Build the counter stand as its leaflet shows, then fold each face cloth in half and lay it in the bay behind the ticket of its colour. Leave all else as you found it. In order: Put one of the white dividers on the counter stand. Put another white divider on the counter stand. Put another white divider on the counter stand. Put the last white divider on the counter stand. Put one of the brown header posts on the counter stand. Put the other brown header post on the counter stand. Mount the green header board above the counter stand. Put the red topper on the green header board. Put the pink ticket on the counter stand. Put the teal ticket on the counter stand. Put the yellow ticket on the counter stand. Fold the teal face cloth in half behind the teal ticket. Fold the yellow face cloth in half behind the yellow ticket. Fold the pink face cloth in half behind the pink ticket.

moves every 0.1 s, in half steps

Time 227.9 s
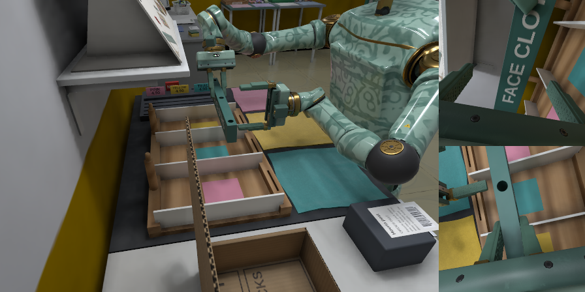C534 R501586437508587451401500484024e536568517 L514584416402499483499600500110e588585357

R505498464498498500500
R505496483
R503496496
hold
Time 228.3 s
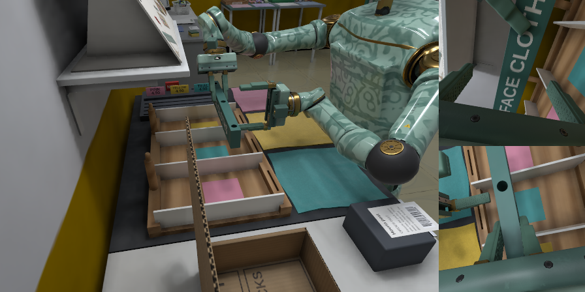C534 R501586432508586450401500483024e536567513 L514584416401499483499600500110e588585357

hold
R502498500500498500500 L494502499498500500492
L486504500498500500474
L476506498
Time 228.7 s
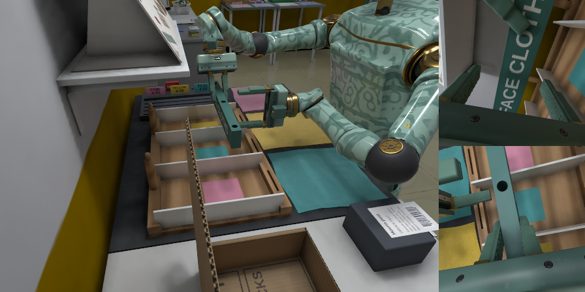C534 R501586432509587451402500482024e536567512 L513585416402499483499600499084e588585357

L466506497500500500494
L460504496
L460502496500500500495
L460500494e487480504
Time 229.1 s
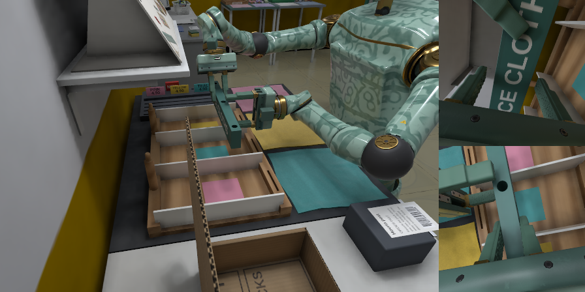C534 R501586432509587451402500482024e536567512 L504586415402499482499600499073e585583359

L464498495
L472498496
L483498495
L492498497
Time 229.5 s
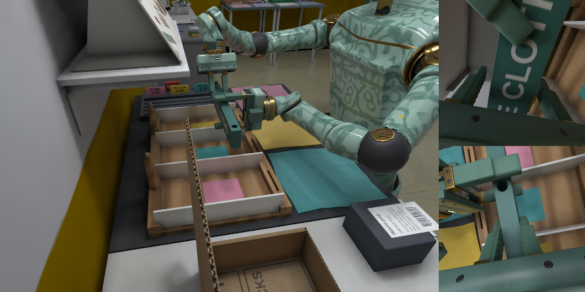C534 R501586432509587451402500482024e536567512 L497586414402499482499600499073e583580360

L498498500500500500497
hold
hold
hold
hold
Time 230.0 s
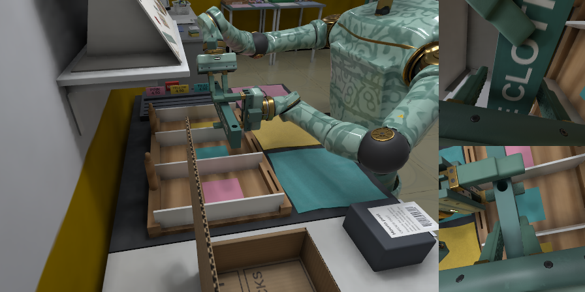C534 R501586432509587451402500482024e536567512 L497586414402499482499600499070e583580360

L502498500500500500460
L502498500500500500460
L502498500500500500490
L502498500500500500490
L502498500500500500490
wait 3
